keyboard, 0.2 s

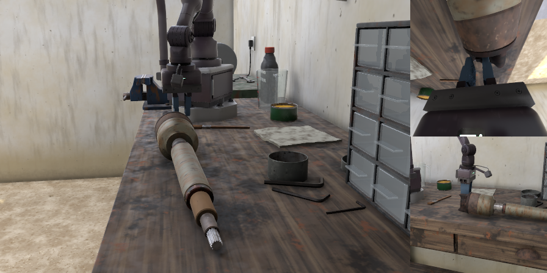R -64 189 1009, -2 100 7, -99 -1 -16, 17. Camera 1169, -1 25 97, 100 2 0

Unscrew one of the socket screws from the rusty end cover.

> d1 f1 j5 x17
